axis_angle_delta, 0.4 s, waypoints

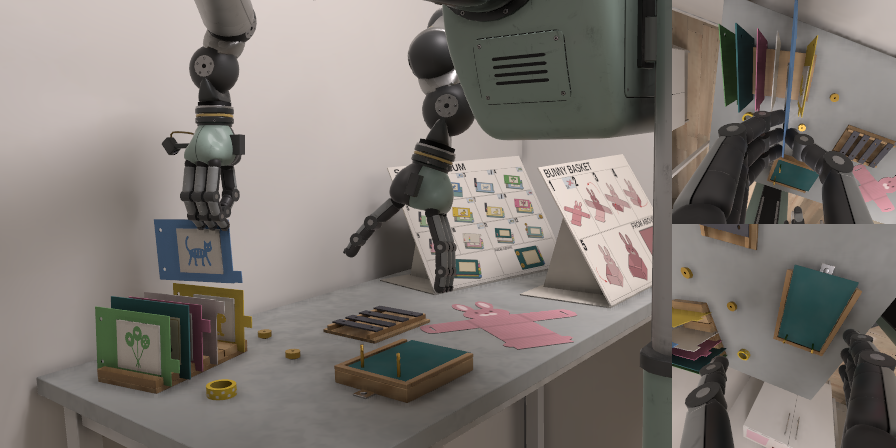R 324 -30 165, 23 26 -94, -93 -23 -29, 126, tips 0 -75 145, 23 74 147, 0 74 147, -23 74 147. L 599 75 229, -1 9 -100, 20 -98 -9, 0, tips 0 8 144, 23 -6 146, 0 -6 146, -23 -6 146. Base. Camera -289 830 376, 64 -76 -14, -77 -64 -4

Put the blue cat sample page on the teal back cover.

right position: 2.1 3.1 2.1; rotation: 0.20 -0.48 0.85 11.7; thumb: 0.0 0.0 0.0; index: 0.0 0.0 0.0; middle: 0.0 0.0 0.0; ring: 0.0 0.0 0.0
left position: -2.8 -1.1 3.1; rotation: -0.23 0.24 0.94 28.1; gripper: 0.0; thumb: 0.0 -1.6 -0.8; index: 0.0 0.8 -0.4; middle: 0.0 0.9 -0.4; ring: 0.0 0.8 -0.4
base: 0.0 0.0 0.0
